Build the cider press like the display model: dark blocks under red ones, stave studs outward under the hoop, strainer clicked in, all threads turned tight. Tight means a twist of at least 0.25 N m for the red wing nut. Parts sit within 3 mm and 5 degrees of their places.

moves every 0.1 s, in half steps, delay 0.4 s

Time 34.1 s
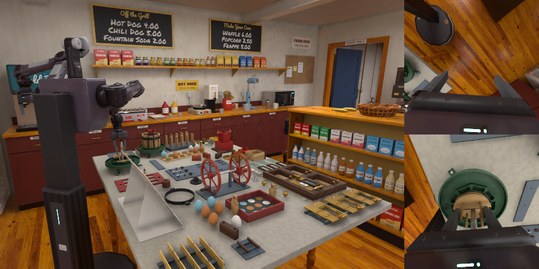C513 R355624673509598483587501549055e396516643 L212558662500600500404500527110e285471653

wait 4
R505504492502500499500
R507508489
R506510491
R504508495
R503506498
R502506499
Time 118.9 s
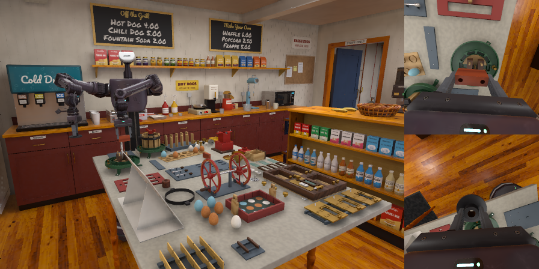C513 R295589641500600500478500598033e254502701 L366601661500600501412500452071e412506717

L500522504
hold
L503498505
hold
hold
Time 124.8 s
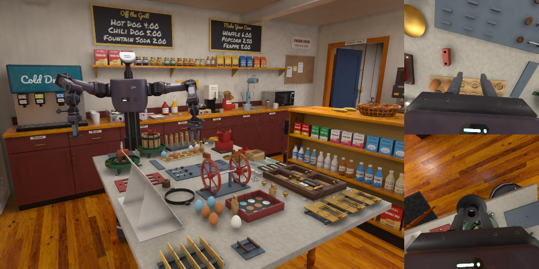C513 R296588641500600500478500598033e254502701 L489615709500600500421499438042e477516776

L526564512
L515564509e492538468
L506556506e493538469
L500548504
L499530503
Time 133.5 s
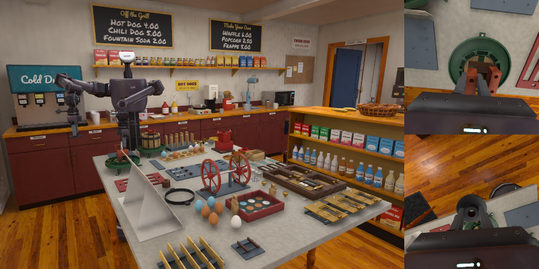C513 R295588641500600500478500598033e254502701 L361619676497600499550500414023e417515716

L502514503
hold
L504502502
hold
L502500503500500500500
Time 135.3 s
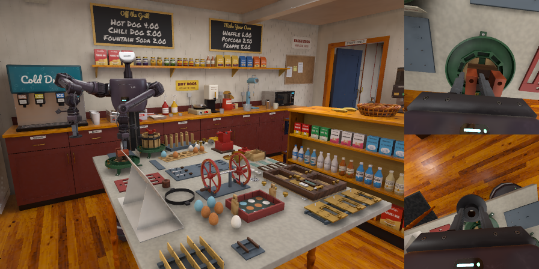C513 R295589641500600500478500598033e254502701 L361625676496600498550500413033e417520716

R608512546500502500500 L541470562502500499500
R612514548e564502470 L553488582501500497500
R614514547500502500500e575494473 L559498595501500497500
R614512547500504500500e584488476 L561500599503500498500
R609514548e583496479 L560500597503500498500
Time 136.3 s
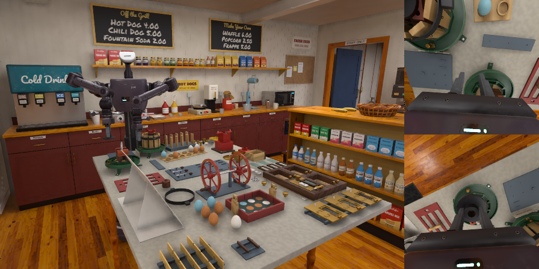C513 R345596661500600500482500598033e279501691 L381614707498600499550500413033e443511727

R508510505499500498500e513508499 L502514511
R498500501
hold
hold
hold
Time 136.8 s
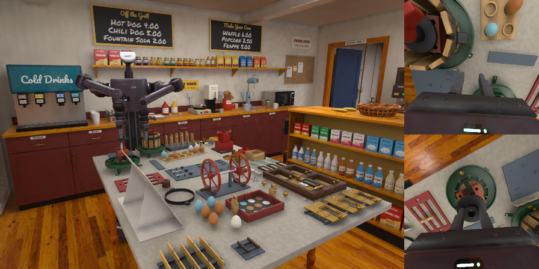C513 R361601667499600500483499599033e294504688 L389617720499600500550500414033e452512734

hold
hold
hold
hold
hold
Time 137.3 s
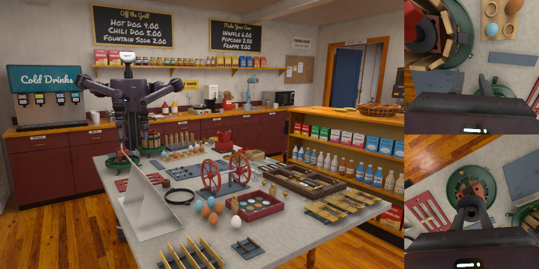C513 R360600667500600500483500599033e294504688 L389617720500600500550500414033e452513734

R497496502 L497500502
L496500500
R497498502
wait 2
R499496503
R497500502
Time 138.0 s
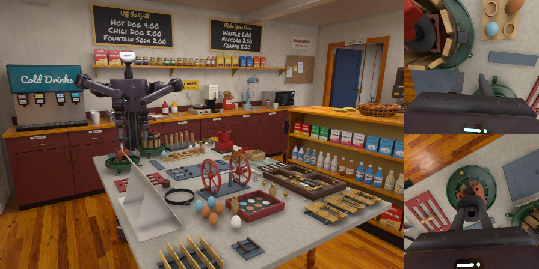C513 R360600667500600500483500599033e294504688 L388617720500600500550500414033e452513733

R495508503
R495514503
R497514502
R498522504
R498534504
R499542503
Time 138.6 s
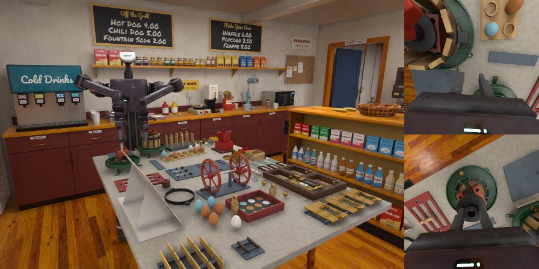C513 R360602667500600500483500599033e294505688 L388617720500600500550500414033e452513733

R499542503
R498534501
R498522501
R499510503 L498498504
hold
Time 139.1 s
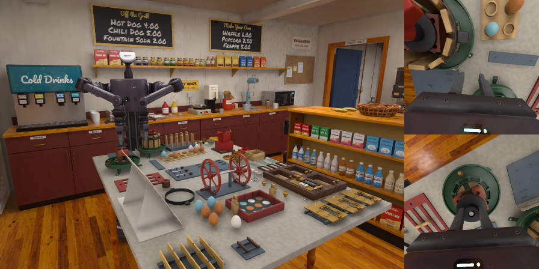C513 R359612667500600500483500599033e295510687 L388617720500600500550500414033e452513733

hold
hold
R499500503500500500510
hold
hold
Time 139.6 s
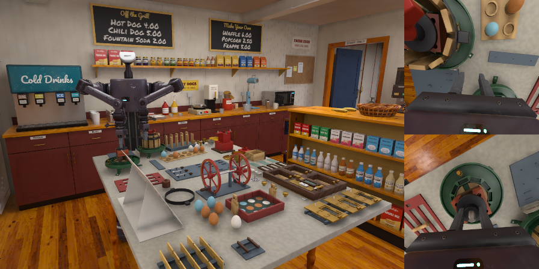C513 R359616667500600500483500599033e296513687 L388617720500600500550500414033e452513733

hold
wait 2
R498494501 L499496503
R497476502 L499478503
R498454504 L500458500e500470507
R499430503 L503436493
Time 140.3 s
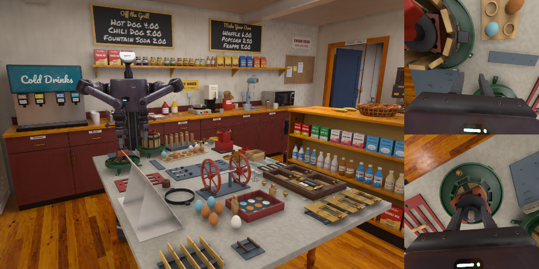C513 R359617667500600500483500599043e296513687 L388617720500600500550500414033e452513733

R498420501 L508424483
R499432503 L517432471
R499452503 L523450458
R499476503 L523472458
L518488468
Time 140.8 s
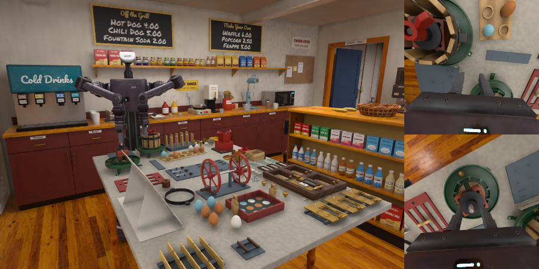C513 R359605667500600500483500599043e294508688 L389606718500600500550500414033e453507735

L509496485
hold
R498498504
hold
hold
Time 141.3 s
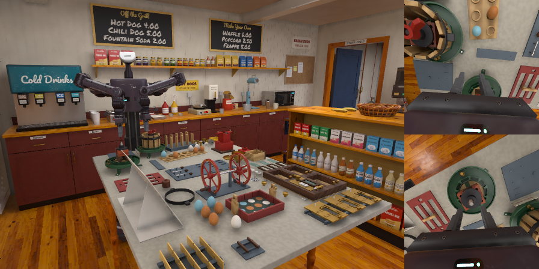C513 R360597667500600500483500599043e293503689 L394597709499600500550500414033e456501740

L498500501 B498500506
B495501516
B491502528
B488502538
B484503548
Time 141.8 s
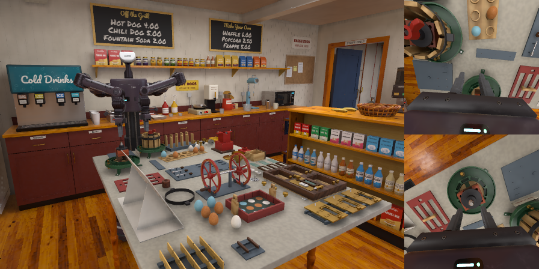C513 R360597667500600500483500599043e293503689 L395597709500600500550500414033e456501740

B481503557
B479503564
B478503570
B477504573
B476504575
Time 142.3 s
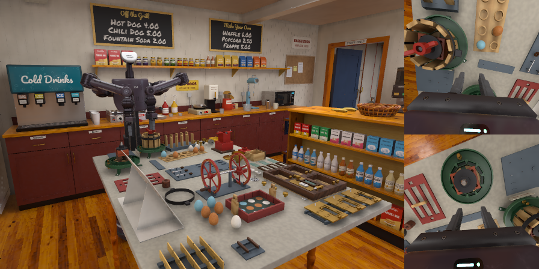C513 R376597677500600500469500595043e305503689 L405597723500600500562500421033e460501759

B475504577
B476504576
B477503573
B478503569
B480503563
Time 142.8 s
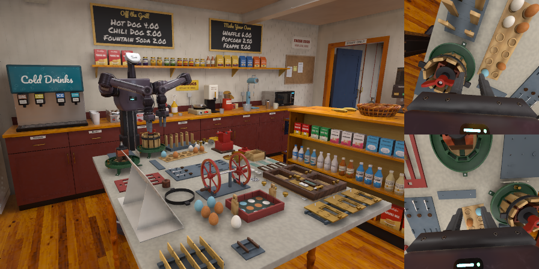C513 R405597703500600500444500583043e332503695 L420597755500600500581500441033e463501804

B482503554
B485503546
B489502537
B492501526
B495501514
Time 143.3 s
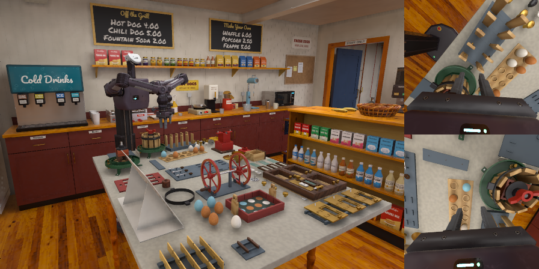C513 R424596734500600500425500566043e357503708 L425597789500600500594500465033e453501848

hold
hold
hold
hold
hold
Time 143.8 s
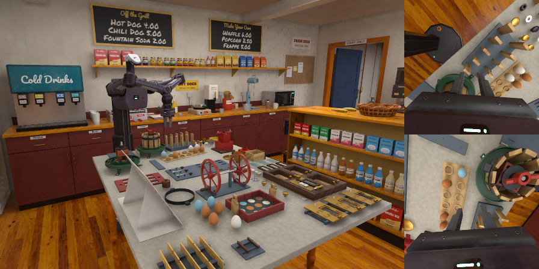C513 R429597748500600500418500557043e367503716 L424597802500600500597500475033e445501867

R490502480 L501508490500488500496
R485510453 L505522474500472500500
R481516423 L508536453500456500500
R476520404 L513544438500444500500
R474520405 L519554427502432499500
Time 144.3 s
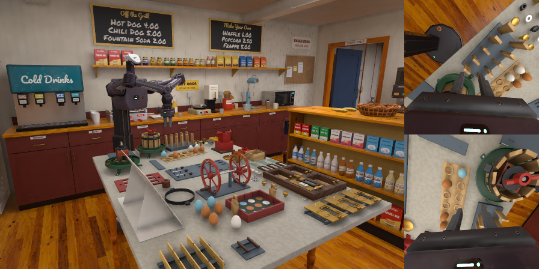C513 R429597747500600500418500557043e367503716 L424597801500600500597500476033e445501867

R478518419 L519560425501424497500e495544423
R483514445 L516554434499432498500
R488510470 L512544448499444498500
R496504490 L509536469499464498500
L506532487497482499500
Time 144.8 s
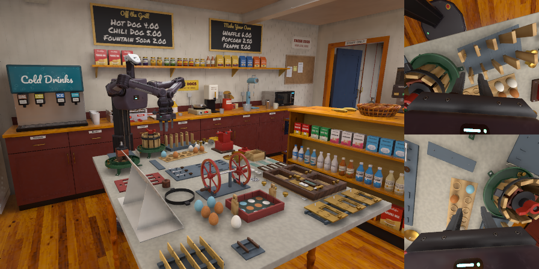C513 R424602725500600500418500557043e358505708 L429609786499600501596500527029e446510853

L503518498
R498498504
hold
hold
hold
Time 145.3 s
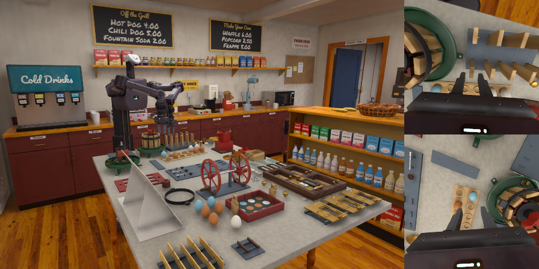C513 R422604718500600500418500557043e354506705 L432621775500600500579500561029e444520841

hold
hold
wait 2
R500498504 L499498503
hold
hold
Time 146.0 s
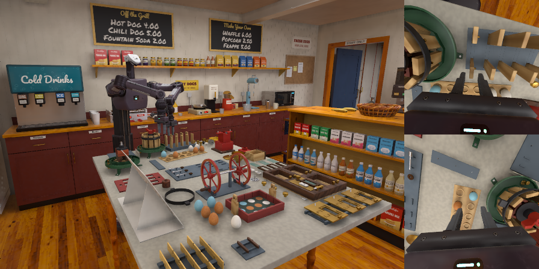C513 R422604718500600500418500557043e354506705 L432621775500600500579500561029e444521841

hold
L498518504500498500500
L496536505500494500500
L496538505
L499532503
L499518503
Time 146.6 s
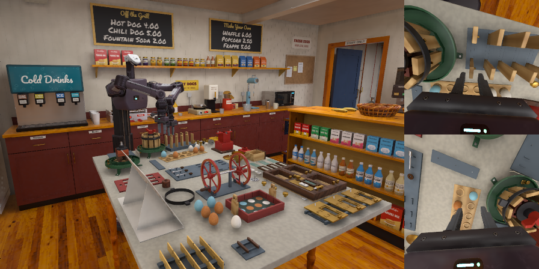C513 R422604719500600500418500557043e354506705 L432621775500600500579500561029e444520841

L499504503
hold
L498498504500500500471
hold
hold
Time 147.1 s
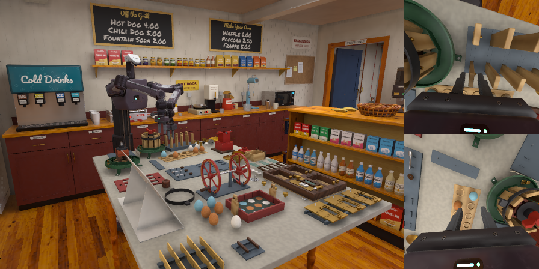C513 R422604719500600500418500557043e354506705 L432629775500600500578500563029e443526840

hold
hold
hold
hold
hold
L498478501e500486496
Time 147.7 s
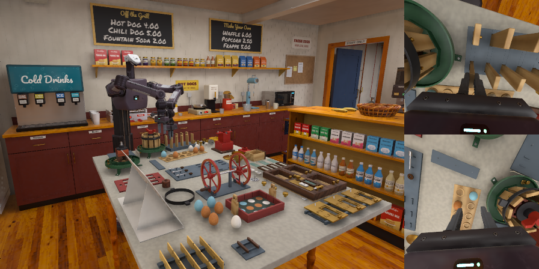C513 R422604719500600500418500557043e354506705 L431629775500600500578500563010e443526840

L498452501e503468501
L498426501
L499408503
L509394506e498436513
L522394510e493420516
L544410515e491426520
L568432522e491440524
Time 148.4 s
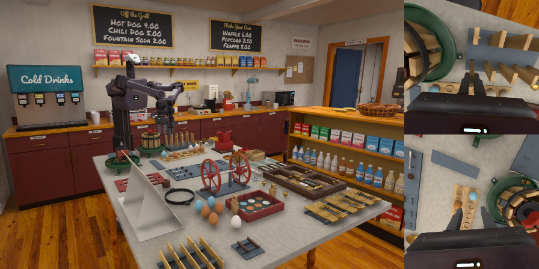C513 R422604719500600500418500557043e355506705 L431620775500600500578500563010e444520841

L590458527e496464524
R500500507500498500486 L604480532
R497500525500490500500 L608490534
R495498550500478500500 L605494534
R492496578499464498500 L597496532
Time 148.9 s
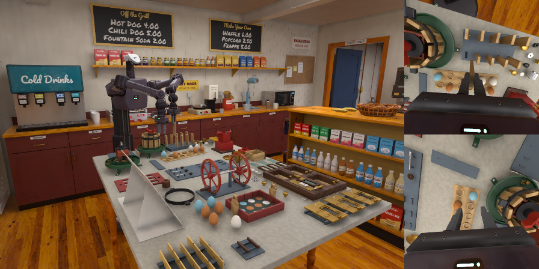C513 R422604719500600500418500557043e355506705 L441595778500600500578500563010e443501848

R489496601499452498500 L585496527
R490498617500444500500 L562496520
R491500626501440502500 L539496514
R490500628500438500500e553486552 L519498507
R490498628500438500500
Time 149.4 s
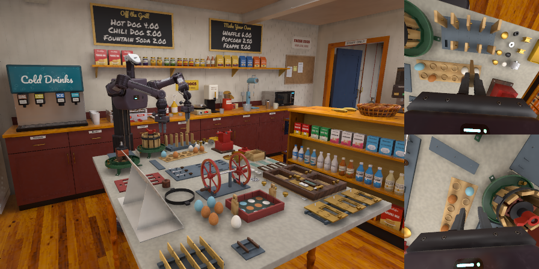C513 R422604729500600500410500543029e356505707 L470592786499600500578500563010e443500853

R489498627500438500500
R488500625500440500500
R489514615500446500500
R491530600500452500500
R494548570502466499500
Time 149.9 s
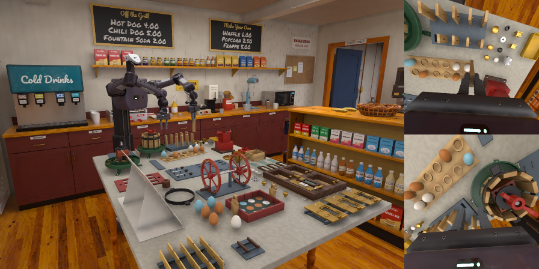C513 R420604762500600500401500487029e369501719 L481592789500600500578500563010e443501851

R495560541502480499500
R495558515 L496498498
R497544502502498499500 Le497496488
R497524499
R496506500500500500500
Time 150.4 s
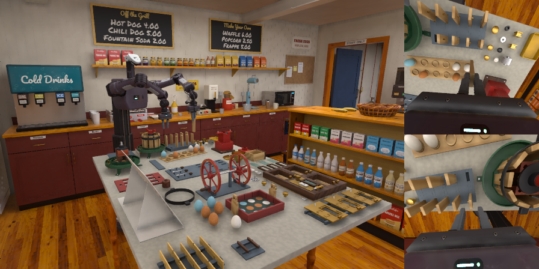C513 R418611791500600499418500443029e382504738 L481592790500600500578500563010e443501851

hold
hold
hold
hold
hold
